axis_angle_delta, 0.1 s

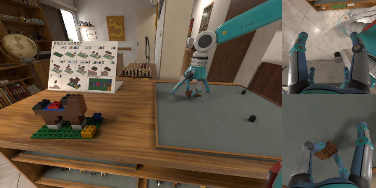R 362 -488 881, 1 1 -100, 85 -52 1, 25, tips 0 -19 122, 86 0 116, 0 19 122, -86 0 116. L 306 326 1308, -1 0 -100, 0 -100 0, 126, tips 0 73 123, 73 0 123, 0 -73 123, -73 0 123. Base. Head -35 28. Camera 151 -53 1095, 72 -51 -46, -58 -82 0

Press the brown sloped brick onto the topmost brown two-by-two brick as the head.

right position: 0.6 2.4 3.3; gripper: 1.0; thumb: 0.0 2.8 -2.0; index: -0.6 0.0 0.3; middle: 0.0 -3.9 -3.1; ring: 0.6 0.0 0.3
left position: 0.0 0.0 0.0
base: 0.0 0.0 0.0
head: 0.1 0.0
